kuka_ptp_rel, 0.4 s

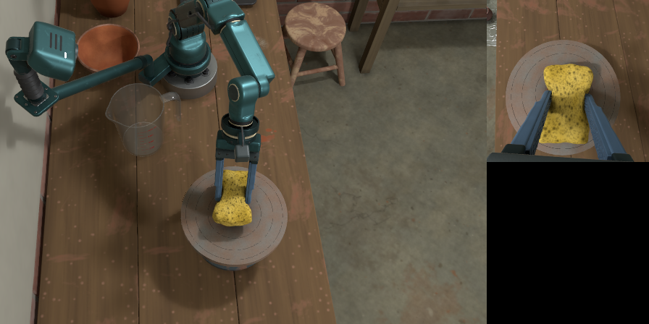R joints 24 33 70 -17 55 -142, 354 -259 170, 26 -38 -89, -82 -57 0, 48. Camera 614 -647 1141, -26 41 -87, 78 63 6

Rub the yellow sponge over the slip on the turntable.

PTP_REL {A1 0.36, A2 0.93, A3 -1.80, A4 0.53, A5 0.80, A6 -1.33}
GRIP(44.5)
